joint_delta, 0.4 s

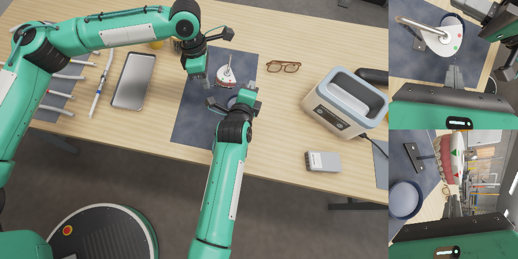R joints 90 -16 -88 36 -120 19 -66, 849 290 917, 71 65 -27, 14 25 96, 0. L joints 106 49 -94 72 111 -84 -5, 720 349 918, 17 -32 -93, -50 -84 20, 0. Torso joints 410. Camera 527 34 1461, 17 33 -93, 91 -41 2

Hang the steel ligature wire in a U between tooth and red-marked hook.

R492499503494532499480500 L486519507529493539502500
